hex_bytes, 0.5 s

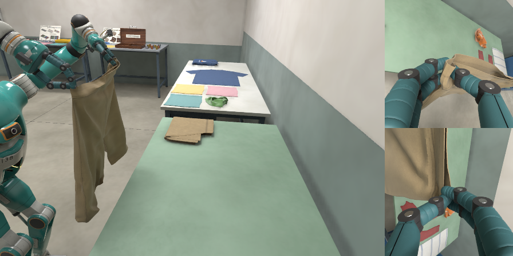R -342 202 666, 74 67 9, 67 -74 7, 0, tips 0 -4 145, 12 -3 145, -12 4 147. L -321 210 1006, 66 61 -43, -9 -51 -86, 0, tips 0 5 145, 12 -6 147, -12 -5 147. Base. Camera 1479, 1 45 89, 100 -3 0

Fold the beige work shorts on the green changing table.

800800800800800800FFF800800800800800800800800800800800800800800800FFF800800800800800800800800800800800800
